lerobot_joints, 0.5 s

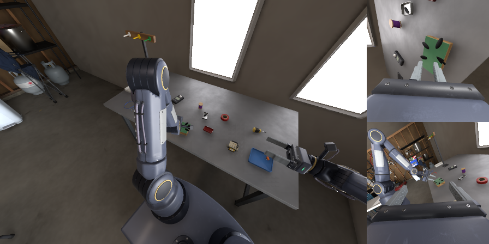R joints 22 34 12 103 59 78 67, 448 -85 282, -3 100 -7, 93 0 -36, 110. L joints -1 27 -32 133 6 -26 78, 426 381 91, 59 28 -76, -71 -28 -65, 27. Torso joints 527. Camera 33 47 736, 51 39 -77, 61 -79 0
{"right_j1.pos": 21.9, "right_j2.pos": 34.1, "right_j3.pos": 11.5, "right_j4.pos": 102.7, "right_j5.pos": 58.7, "right_j6.pos": 77.8, "right_j7.pos": 66.8, "right_grip.pos": 100, "left_j1.pos": -1.4, "left_j2.pos": 27.0, "left_j3.pos": -31.7, "left_j4.pos": 132.9, "left_j5.pos": 5.7, "left_j6.pos": -26.3, "left_j7.pos": 78.4, "left_grip.pos": 25, "t1.pos": 526.7}

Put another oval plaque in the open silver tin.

{"right_j1.pos": 21.9, "right_j2.pos": 34.1, "right_j3.pos": 11.5, "right_j4.pos": 102.7, "right_j5.pos": 58.7, "right_j6.pos": 77.8, "right_j7.pos": 66.9, "right_grip.pos": 100, "left_j1.pos": 18.2, "left_j2.pos": 28.8, "left_j3.pos": -26.4, "left_j4.pos": 140.0, "left_j5.pos": -16.5, "left_j6.pos": -43.5, "left_j7.pos": 86.5, "left_grip.pos": 25, "t1.pos": 526.3}
